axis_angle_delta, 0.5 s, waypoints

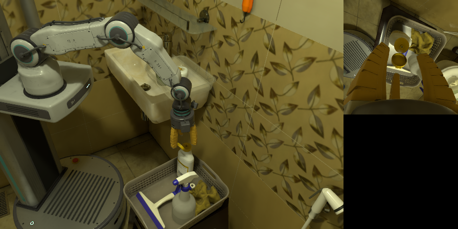R 590 40 750, 7 0 -100, 99 -11 7, 67. Camera 723 -719 1507, -18 76 -63, 97 25 2

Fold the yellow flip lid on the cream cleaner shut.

position: 1.6 2.2 -1.0; rotation: -0.04 0.19 0.98 0.9; gripper: 6.6
